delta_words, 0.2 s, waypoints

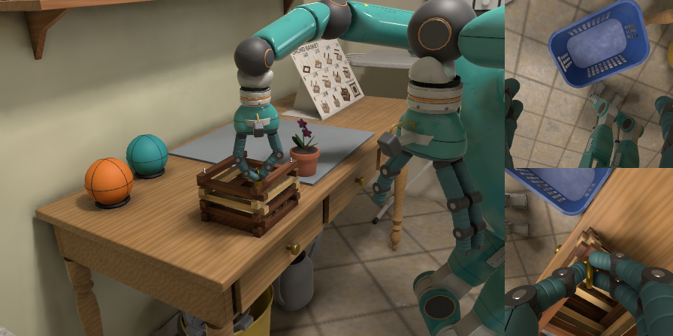R -6 364 844, -1 100 1, -99 -1 -11, 0, tips 0 -9 144, 12 8 144, -12 8 145. L 207 295 516, 0 100 0, -50 0 87, 126, tips 0 75 145, 12 -74 147, -12 -74 147. Base. Camera 514, -2 39 92, 100 5 0

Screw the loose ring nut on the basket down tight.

R left 3 cw 30t500504498i500496499m500498499 L right 0
